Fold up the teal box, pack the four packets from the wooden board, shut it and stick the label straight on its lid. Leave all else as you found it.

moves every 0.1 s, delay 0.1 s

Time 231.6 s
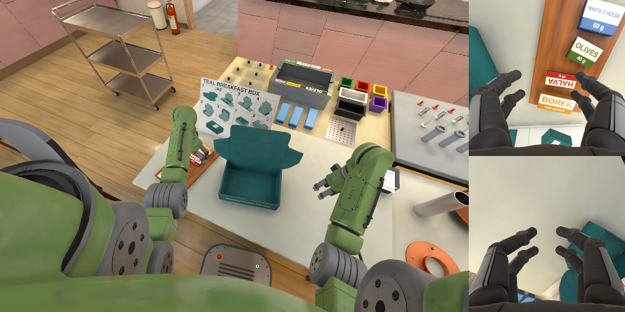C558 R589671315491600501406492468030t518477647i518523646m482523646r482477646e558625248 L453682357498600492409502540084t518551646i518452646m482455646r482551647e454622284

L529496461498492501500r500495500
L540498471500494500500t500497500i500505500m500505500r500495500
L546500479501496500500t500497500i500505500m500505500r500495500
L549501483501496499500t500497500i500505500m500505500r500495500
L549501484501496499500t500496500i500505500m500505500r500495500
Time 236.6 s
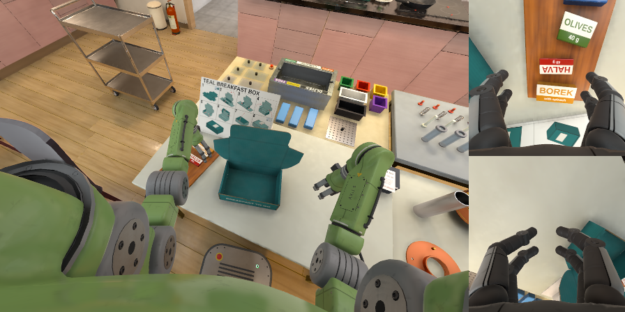C558 R589670315491600502406492468030t518477647i518523646m482523646r482477646e558624248 L453684374499600496419502558125t518571646i518430647m482430646r482569646e453620297

L510511533504504499500
L508514526
L506514517502501500500
L504508508
hold
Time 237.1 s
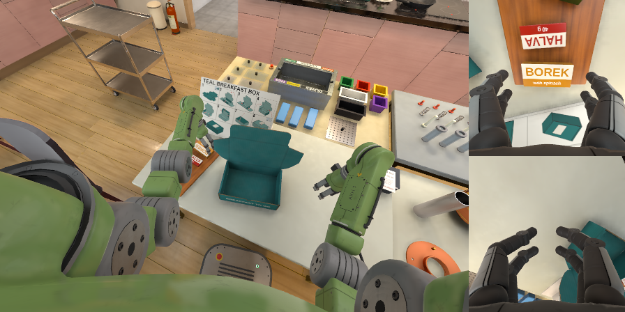C558 R589671315491600501406492468030t518477647i518523646m482523646r482477646e558624247 L457691388500600499422501563125t518571646i518430647m482430646r482569646e455615312

hold
hold
hold
L501509499
L501517500
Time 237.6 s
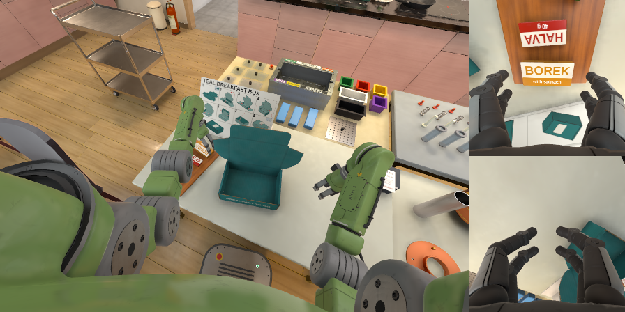C558 R589670315491600502406492468030t518477647i518523646m482523646r482477646e558624248 L457691389500600500422500563125t518571646i518430647m482430646r482569646e455616312

L500520499
L500519499
L500518499
L500516499
L500509499
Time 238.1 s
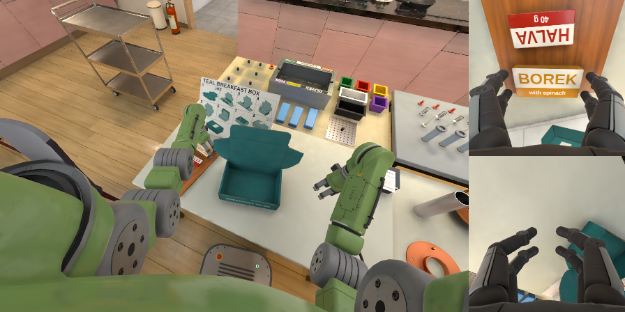C558 R589670315491600501406492468030t518477647i518523646m482523646r482477646e558624248 L457703389500600500422500563125t518571646i518430647m482430646r482569646e455617315

hold
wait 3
Lt500496500i500503500m500503500r500497500
Lt500494500i500505500m500506500r500495500
Lt500494500i500505500r500495500
Li500505500m500505500r500495500
